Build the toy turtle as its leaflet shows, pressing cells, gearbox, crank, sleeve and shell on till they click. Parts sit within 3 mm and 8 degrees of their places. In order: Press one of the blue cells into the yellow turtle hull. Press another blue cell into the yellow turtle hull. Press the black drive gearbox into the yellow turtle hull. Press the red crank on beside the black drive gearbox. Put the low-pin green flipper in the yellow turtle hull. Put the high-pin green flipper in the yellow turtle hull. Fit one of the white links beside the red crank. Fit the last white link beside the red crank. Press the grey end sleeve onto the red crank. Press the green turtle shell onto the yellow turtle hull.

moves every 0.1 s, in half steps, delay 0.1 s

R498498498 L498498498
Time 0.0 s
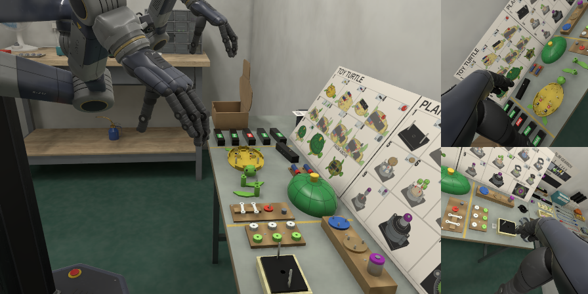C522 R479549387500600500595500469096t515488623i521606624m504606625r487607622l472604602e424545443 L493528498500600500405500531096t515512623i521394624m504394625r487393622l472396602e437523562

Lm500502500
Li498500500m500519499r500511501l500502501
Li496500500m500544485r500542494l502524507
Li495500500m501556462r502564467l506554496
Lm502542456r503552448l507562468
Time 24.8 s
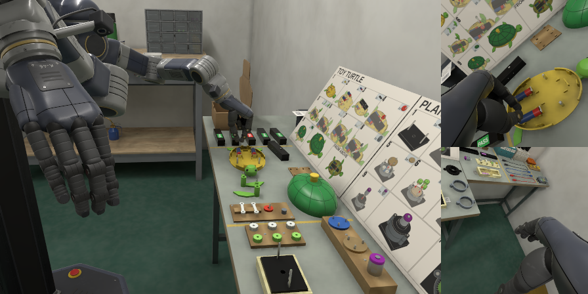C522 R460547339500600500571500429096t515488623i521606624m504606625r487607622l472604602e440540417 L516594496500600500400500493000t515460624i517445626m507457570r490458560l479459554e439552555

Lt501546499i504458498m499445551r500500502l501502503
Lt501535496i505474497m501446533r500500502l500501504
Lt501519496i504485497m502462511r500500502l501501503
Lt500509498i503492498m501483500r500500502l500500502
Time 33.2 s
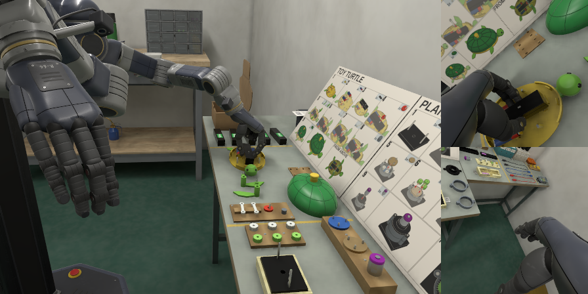C522 R460547339500600500571500429096t515488623i521606624m504606625r487607622l472604602e440540417 L522601486494600499400494495020t515471624i524436626m507435625r490457556l478458551e449554547

L500498498
L498500498501500494500
L494502499501500488500
L492502499500500484500
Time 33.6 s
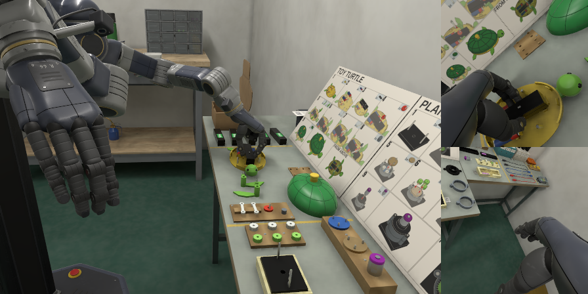C522 R460547339500600500571500429096t515488623i521606624m504606625r487607622l472604602e440540417 L523601486497600500400497495020t515471624i524436626m507435625r490457556l478458551e449554547

L492502499502500484500
L494502499
L496500498
L498498498500500498500
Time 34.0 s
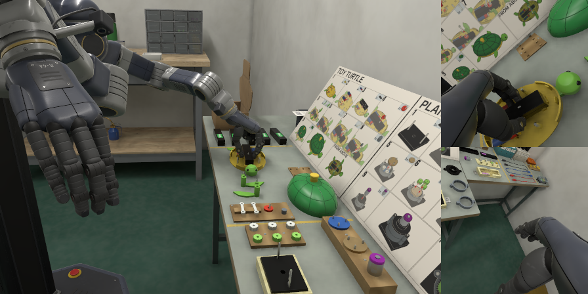C522 R460547339500600500571500429096t515488623i521606624m504606625r487607622l472604602e440540417 L522602486506600501400506495020t515471624i524436626m507435625r490457556l478458551e446557548

hold
L498498500500500500500
hold
L498498498
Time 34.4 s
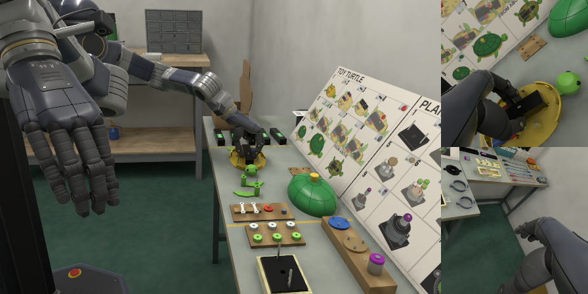C522 R460547339500600500571500429096t515488623i521606624m504606625r487607622l472604602e440540417 L522602486506600500400506495020t515471624i524436626m507435625r490457556l478458551e445557548

hold
hold
L498506500t503480494i498512496m499509496
L498514500t503473490i498515494m499513494
L496518498i498516494
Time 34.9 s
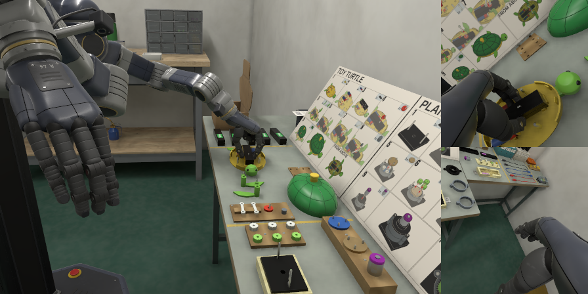C522 R460547339500600500571500429096t515488623i521606624m504606625r487607622l472604602e440540417 L522602485506600500400506495020t515471624i524436626m506436625r490457556l478458551e445557548

L496522500t504472490
L498522500t504473490
Lt503472489i497515495m499512495
L498512500
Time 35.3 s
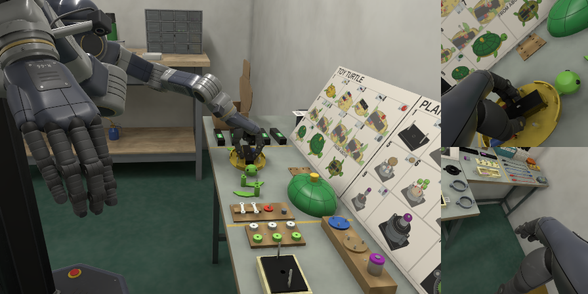C522 R459547338500600500571500429096t515488623i521606624m504606625r487607622l472604602e440540417 L522603485507600500400507495019t515470624i524436625m506436624r490457556l478458551e445558548

L498502498
L498496500
L496488500e502488504
L496488500
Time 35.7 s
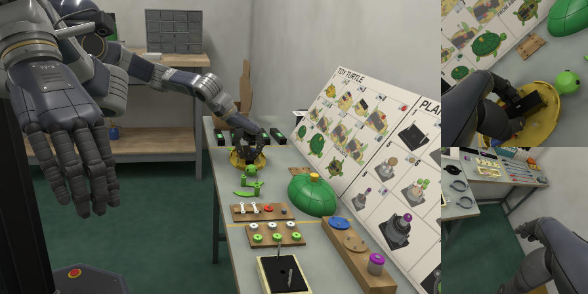C522 R460547338500600500571500429096t515488623i521606624m504606625r487607622l472604602e440540417 L522603485506600500400506495019t514470624i523436625m506435625r490457556l478458551e445558548

hold
hold
hold
L500500498
L498504498t503479493i499512497m500510497
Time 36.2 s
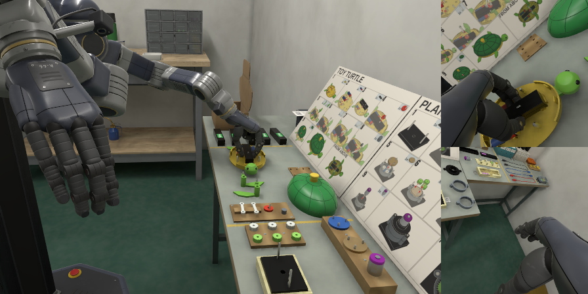C522 R460547339500600500571500429096t515488623i521606624m504606625r487607622l472604602e440539417 L522602486506600500400506495019t514470624i523436625m506435625r490457556l478458551e445556548

Lt501493498i500504499m500503499
Lt500501500i500499500m500499500
Lt500502500i499498500m500498500
Lt500503500i499497500m500497500
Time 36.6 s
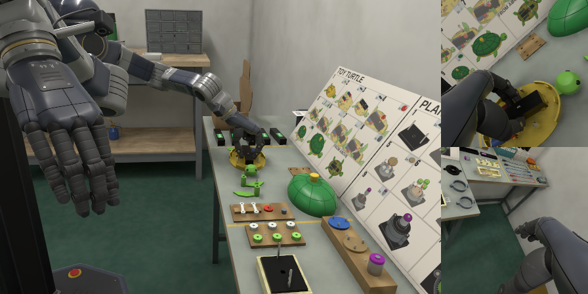C522 R460547339500600500571500429096t515488623i521606624m504606625r487607622l472604602e440539417 L522602485506600500400506495021t514471624i524435626m506434625r490457556l478458551e445557548

Lt500504500i500496500m500496500
Lt500505500i501496500m500496500r500502504l501502502
Lm500498500r500501504l500501503
Lt501502500r500502507l501502506
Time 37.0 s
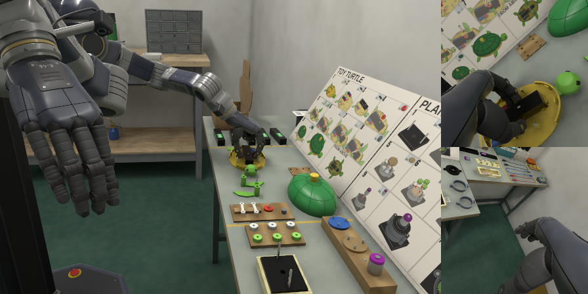C522 R460547339500600500571500429096t515488623i521606624m504606625r487607622l472604602e440539417 L522602485506600500400506495030t514475624i523431626m506430625r490457557l478459551e445557548

Lr500500504
L498496500r500500504l500501502
L498478500r500500502l500500502
L498458498r500500502
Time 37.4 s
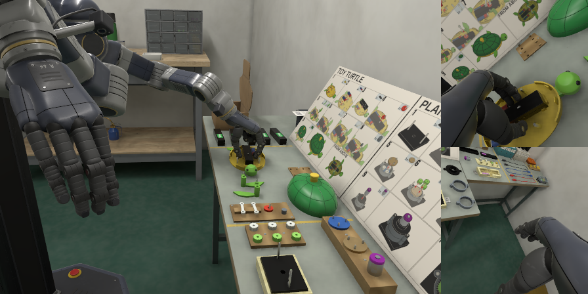C522 R460547339500600500571500429096t515488623i521606624m504606625r487607622l472604602e440539417 L522602485506600500400506495033t515477624i524429626m506430625r490459563l479461557e445557548

L498450498
L498454498r500501501l500500502
L498472498r500501501
hold
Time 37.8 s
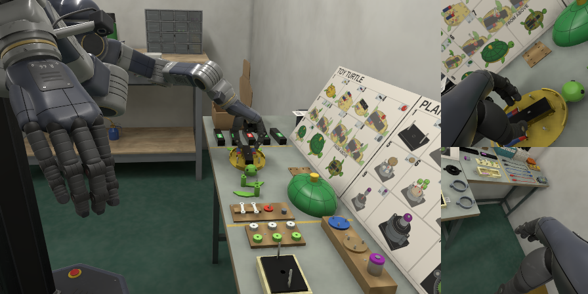C522 R460547339500600500571500429096t515488623i521606624m504606625r487607622l472604602e440539417 L522593485506600500400506495033t515477624i524429626m506430625r490459565l478461559e447553549

hold
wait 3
Lt500504501i500495501m500504498
Lt499514502i497483502m499517487
Lt500526501i496472500m499526468
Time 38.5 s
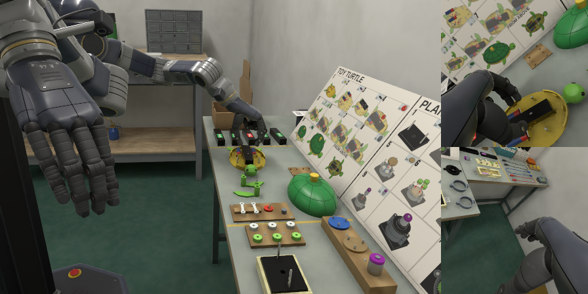C522 R460547339500600500571500429096t515488623i521606624m504606625r487607622l472604602e440539417 L522592485506600500400506495034t515478624i524428626m506430625r490460566l478461560e447553549

Lt500529498i492472497m500522458
Lt501522497i494482496m501510467
Lm501500482
Lm501500493
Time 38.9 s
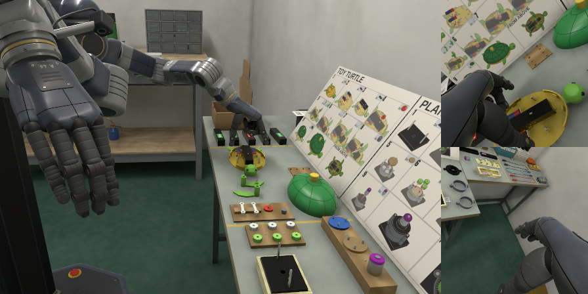C522 R460547339500600500571500429096t515488623i521606624m504606625r487607622l472604602e440539417 L522592485506600500400506495066t515508624i517397625m505457583r490460566l478461560e447553549

Lm500500496
L498494498t500497501i500504501e504492502
L499478492500504500500t500489501i500511501e512482499
L501464478500508500500i499512501e519478494
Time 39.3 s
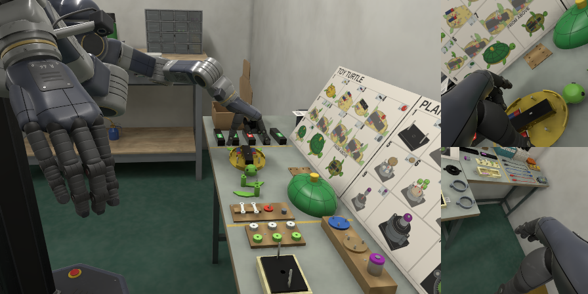C522 R460547339500600500571500429096t515488623i521606624m504606625r487607622l472604602e440540417 L522592485506600500400506495071t515512623i516395624m506457575r490460566l478461560e447552549

L506472447500522500500t499488500i499513495e532482478
L511490416500538502500t500491496i500512488e540486465
L515498400500546504500t500489490i501513483e547488454
L516498395500546502500t501488483i501511487e548488448
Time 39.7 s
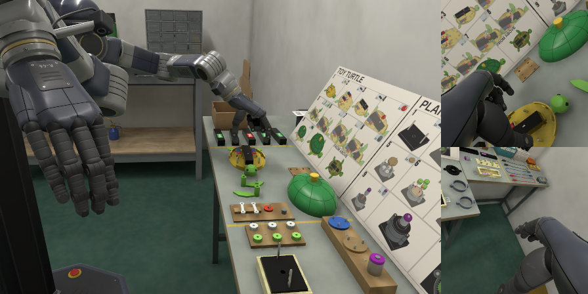C522 R460547339500600500571500429096t515488623i521606624m504606625r487607622l472604602e440539417 L524587475505600500401505512046t515497624i515414620m506457575r490460566l478461560e454548545

L514498396500546502500t500491486i501510494e548486442
L514498396500548502500t501489491i501503498
L514498394500548502500i500503500
L516498393500548500500t500495499i501506498m500500499r500500499l501500499
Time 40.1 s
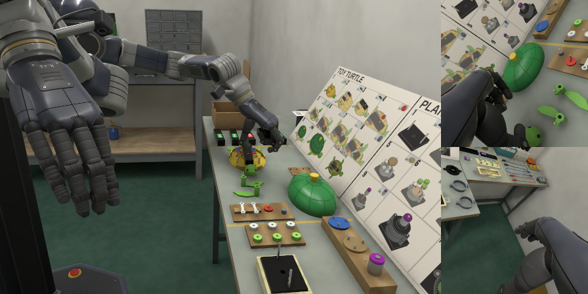C522 R460547339500600500571500429096t515488623i521606624m504606625r487607622l472604602e440539417 L528587452502600499411502546027t516483608i516427608m506457575r490460566l478461560e464545533

L516498393500548500500t500500499i500503500m501500500r500500501l501500500
L514504398500546502500t500498500e532492408
L512524410502536502500i500499501r500500501e522498411
L510542428500526500500t500499500i500502500e511512422
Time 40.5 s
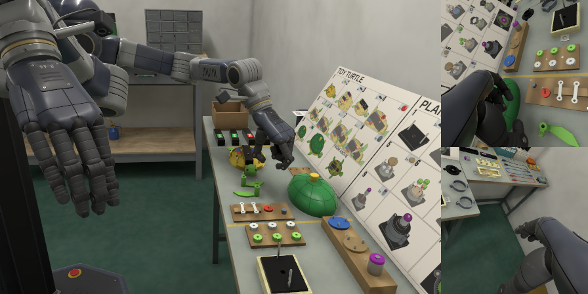C522 R460547338500600500571500429096t515488623i521606624m504606625r487607622l472604602e440540417 L532587429500600500433500574020t516479606i517430607m507457574r490460566l479461560e472543514

L503548457500514498500t501492497i502510496m499500497r500500498l500500498e503518451
L500542482t500499500i500499500m499500500r499500500l500501500
L500524496i499497501r499500500
L498508500r500500501l500500501
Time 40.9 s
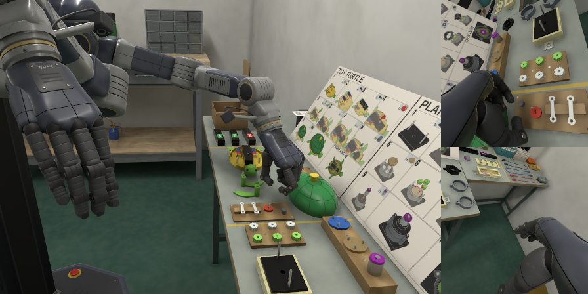C522 R460547338500600500571500429096t515488623i521606624m504606625r487607622l472604602e440540417 L534597418500600500443500582012t517473605i518436605m506457573r490460565l479461559e474546503

hold
hold
hold
hold
L490512497
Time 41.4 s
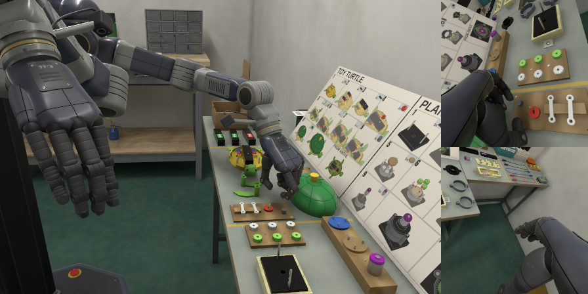C522 R460547338500600500571500429096t515488623i521606624m504606625r487607622l472604602e440539417 L534598418500600500442500582017t517476606i517430608m506457574r490460566l479461560e474547503

L483526496
L481536496
L486538498500502500500
L490534497
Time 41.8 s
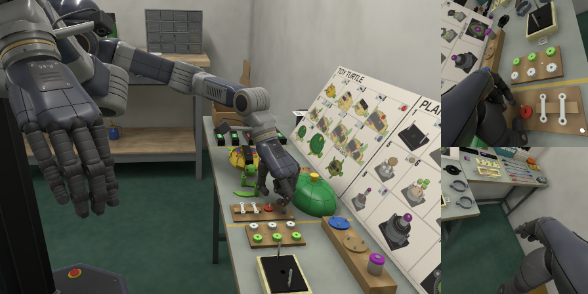C522 R460547338500600500571500429096t515488623i521606624m504606625r487607622l472604602e440539417 L531603417500600500442500582017t517476606i517430608m506457574r490460566l479461560e473549503

L496522498
L498510500
L498502500
hold
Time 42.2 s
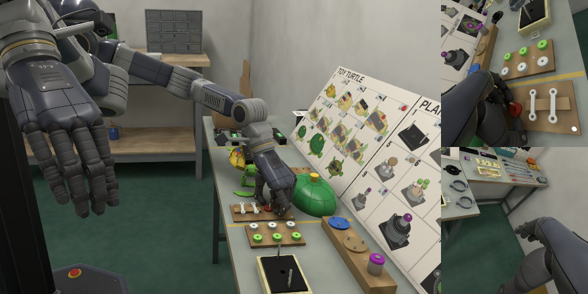C522 R460547338500600500571500429096t515488623i521606624m504606625r487607622l472604602e440539417 L530608417500600500443500582017t517476606i517430607m506457574r490460566l479461560e472552503

hold
Lt501496500i501504500
Lt501495500
Li501505501
Li500504501
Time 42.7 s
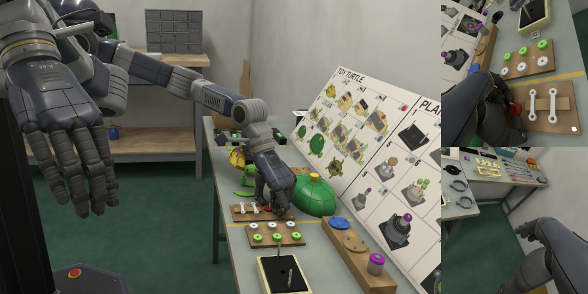C522 R460547338500600500571500429096t515488623i521606624m504606625r487607622l472604602e440539417 L530608417500600500443500582012t517472606i518433607m506457574r490460566l479461560e472552503

Li500504501
Lt500499500i500505500
Lt500497500i500505500
Lt500500499i500501499
Lt500498499i500502499m500500498r500500498l500500498
Lt500497498m500500497r500500497l501500497
Li501504499
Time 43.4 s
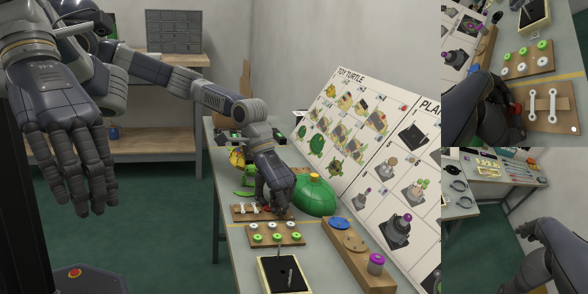C522 R460547338500600500571500429096t515488623i521606624m504606625r487607622l472604602e440539417 L530608417500600500443500582009t517471606i518438607m506457574r490460566l479461559e472552503

Lm500500497r500500497l501499497
Lm500500497r500500497
Lt500497499m500500497l500500498
Lm500500497r500500497l500500498
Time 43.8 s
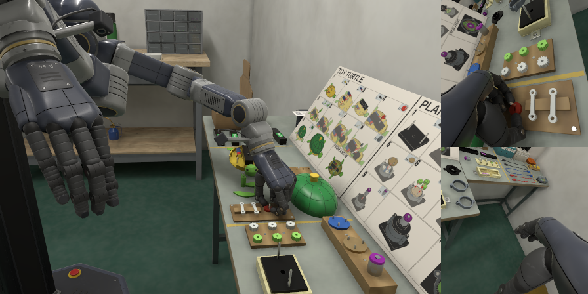C522 R460547338500600500571500429096t515488623i521606624m504606625r487607622l472604602e440539417 L530608417500600500443500582008t518470606i518437608m506457570r490460562l479460556e472552503

L498496500
L498476502m500500497r500499498l500499498
L497454508
L495436529500502500500e506472532
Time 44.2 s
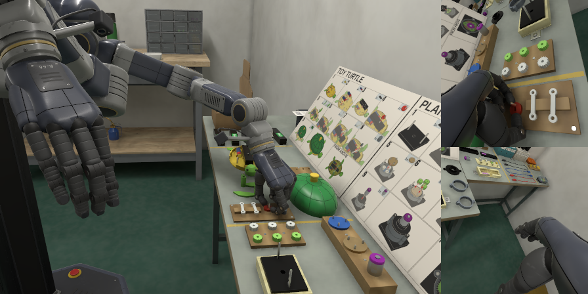C522 R460547338500600500571500429096t515488623i521606624m504606625r487607622l472604602e440539417 L530607417500600500443500582007t517469606i518438608m506457567r490460559l479460553e472552503

L492434553500504500500m500499499r499499499l500499499e502472552
L491456580500508500500e490490568
L489484598500510500500e477508577
L488498604500510502500e468516576
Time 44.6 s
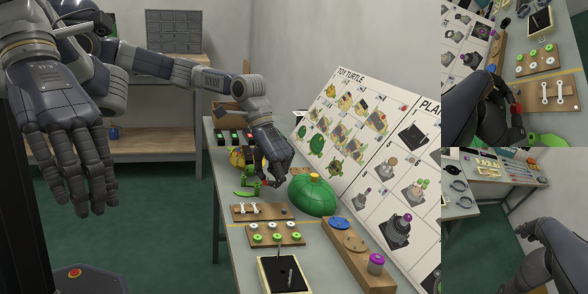C522 R460547338500600500571500429096t515488623i521606624m504606625r487607622l472604602e440539417 L529595428501600500446500584008t517469607i518438608m506456565r490459558l478459552e471547514

L488500604500512502500e464518571
L486500604500512502500e461514567
L486498604500512500500e461512561
L488498604500512500500e460510555
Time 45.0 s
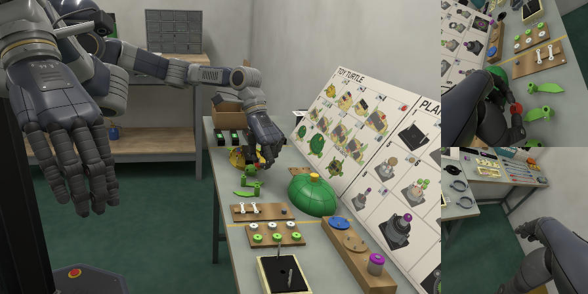C522 R460547339500600500571500429096t515488623i521606624m504606625r487607622l472604602e440539417 L527595451500600500453500588008t517469607i518438608m506456565r490459558l478459552e463551531

L488500604500512502500e461508549
L487500600500510502500e463508543
L488502590500510500500e466508534
L491514565
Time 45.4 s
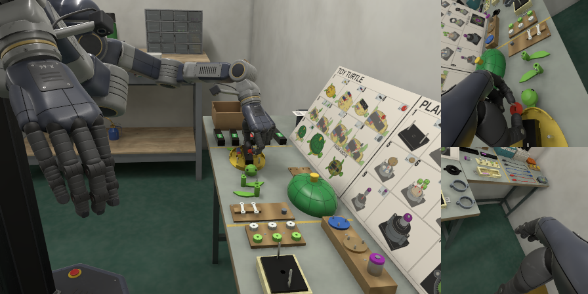C522 R460547339500600500571500430096t515488623i521606624m504606625r487607622l472604602e440540417 L524595474500600499460501592008t517469607i518438608m506456565r490459558l478459552e453553543

L494524537502504502500
L498518514
hold
hold
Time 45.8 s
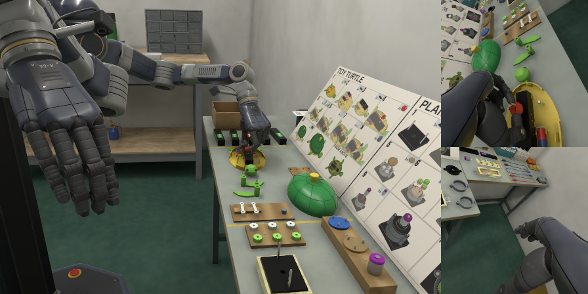C522 R460547339500600500571500429096t515488623i521606624m504606625r487607622l472604602e440539417 L523599483500600500464500593008t517469607i518438608m506456565r490459558l478459552e449555545

hold
L496506498500496500500
L498516498500494500500
L500514498
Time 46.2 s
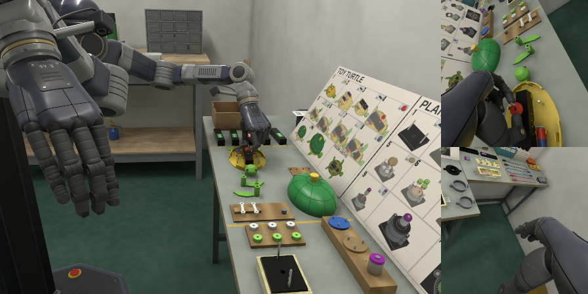C522 R460547339500600500571500429096t515488623i521606624m504606625r487607622l472604602e440539417 L523599483500600500464500593008t517469607i518438608m506456565r490459558l478459552e449556545

L500504498500498498500
L498500498500494498500
L498498500500488500500
L496498500500490500500
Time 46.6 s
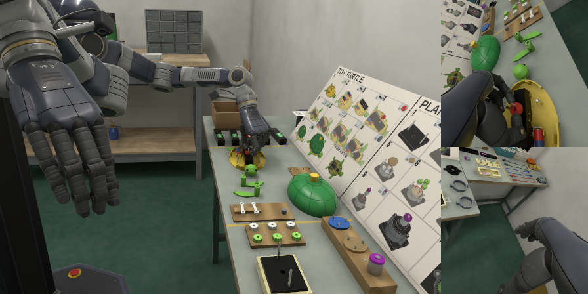C522 R460547339500600500571500429096t515488623i521606624m504606625r487607622l472604602e440539417 L523601483500600500460500592008t517469607i518438608m506456565r490459558l478459552e448557545

hold
L496500496500506500500
L498500496500514500500
L500498496500516500500
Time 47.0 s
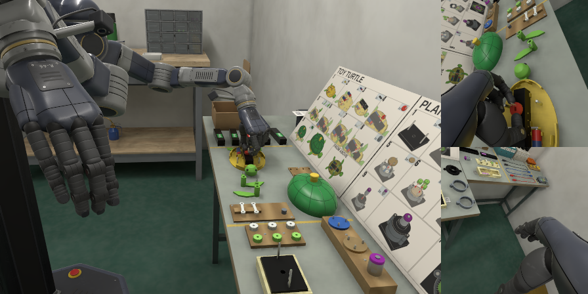C522 R460547339500600500571500429096t515488623i521606624m504606625r487607622l472604602e440539417 L523602483500600500457500590008t517469607i518438608m506456565r490459558l478459552e447558546

L500498498500516500500
L500500500
hold
L496500500500494500500e498496504
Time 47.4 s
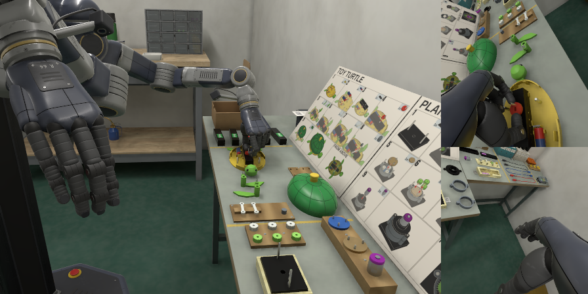C522 R460547339500600500571500429096t515488623i521606624m504606625r487607622l472604602e440539417 L523602483500600500467500594008t517469607i518438608m506456565r490459558l478459552e449557544

L496500500500488500500
hold
L498500498500496500500
L498502498
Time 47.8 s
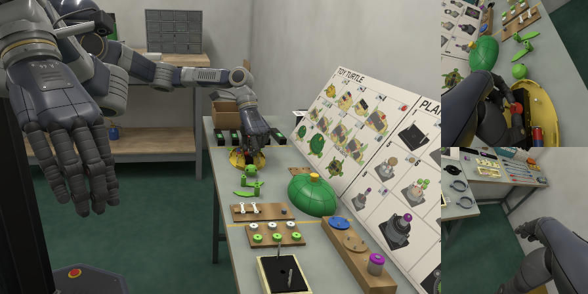C522 R460547339500600500571500429096t515488623i521606624m504606625r487607622l472604602e440539417 L523602483500600500462500593008t517469607i518438608m506456565r490459558l478459552e448557545

hold
hold
L498504500t502495498i501507497r500499500
L498510500t502493497i501509496r500499499
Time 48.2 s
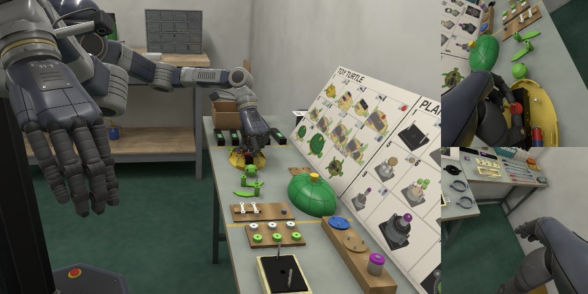C522 R460547339500600500571500429096t515488623i521606624m504606625r487607622l472604602e440539417 L523602483500600500461500592008t517469606i518438608m506456565r490459558l478459552e448557545

L498514498m500499499l500500499
L496516498502500500500r500499498
L498518498
L498516498m500500499
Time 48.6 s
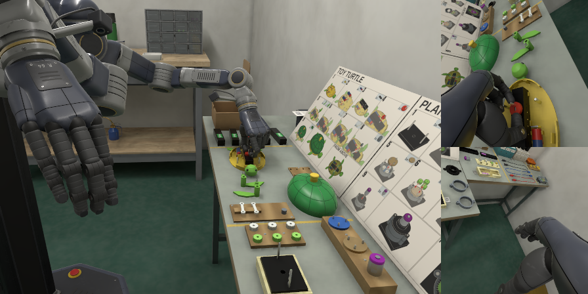C522 R460547339500600500571500429096t515488623i521606624m504606625r487607622l472604602e440539417 L523603483500600500461501592008t518469606i518437608m506455564r490458557l478458551e448557545

L498508498t500492497
L498502498
L498496498
L498492498
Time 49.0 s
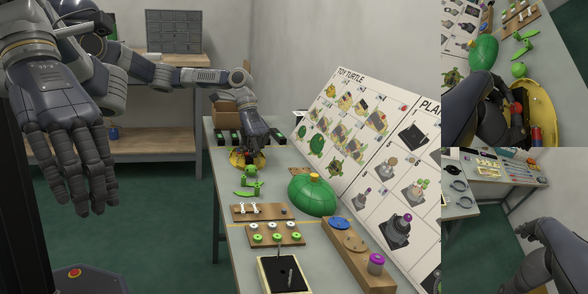C522 R460547339500600500571500429096t515488623i521606624m504606625r487607622l472604602e440540417 L523603483500600500461500592008t518469606i518437608m506455563r490457556l478458551e448557545

hold
hold
L496494500
hold
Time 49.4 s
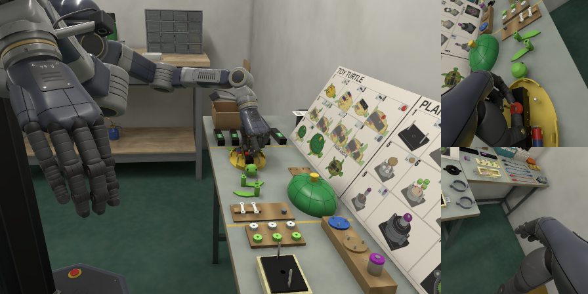C522 R460547339500600500571500429096t515488623i521606624m504606625r487607622l472604602e440539417 L523602483500600500461500592008t518469606i518438608m506455563r490457556l478458551e448557545

hold
hold
L498500498
L498502498t500494497i501507497
Lt500498499i500502499
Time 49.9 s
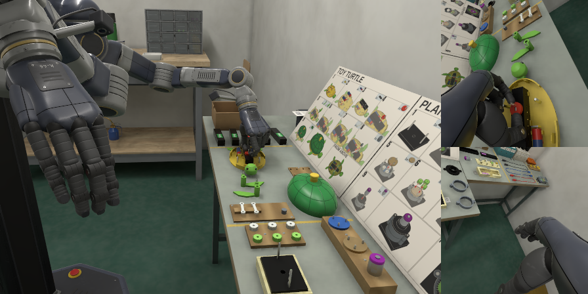C522 R460547339500600500571500429096t515488623i521606624m504606625r487607622l472604602e440539417 L523602483500600500461500592008t518469606i518438608m506455563r490457556l478458551e448557545

Lt500501500i500499500
Lt500503500i500498500
Lt500504501i500496500
Lt500505500i500495499
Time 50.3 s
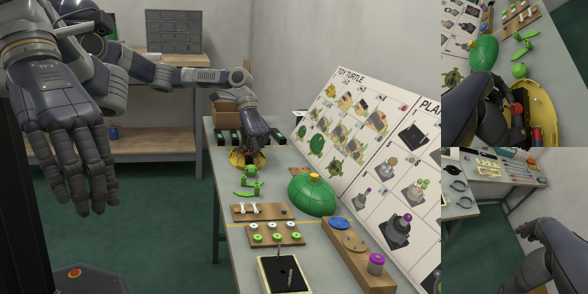C522 R460547339500600500571500429096t515488623i521606624m504606625r487607622l472604602e440539417 L523602483500600500461500592010t518471606i518436608m506455563r490457556l478458551e448557545

Lt499504500i499495500m500501505r500502504l501502502
Li499496500m500500506r500501504l501502505
Lm500500506r500502507l500501504
Lm500500506l500501503
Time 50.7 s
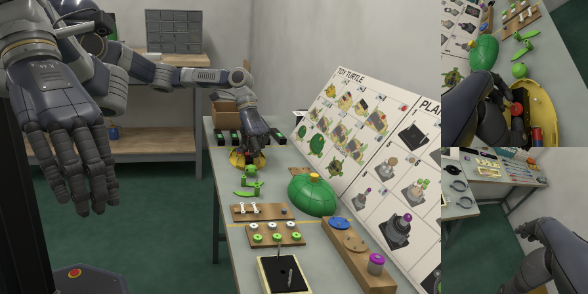C522 R460547339500600500571500429096t515488623i521606624m504606625r487607622l472604602e440539417 L523603483500600500461500592017t517475607i517431608m506456567r490459559l478460553e448557545

L498496498m500501505r500501505l500500502
L498484498m500501504r500500502
L498468498r500500502l501500502
L496462500e507478507
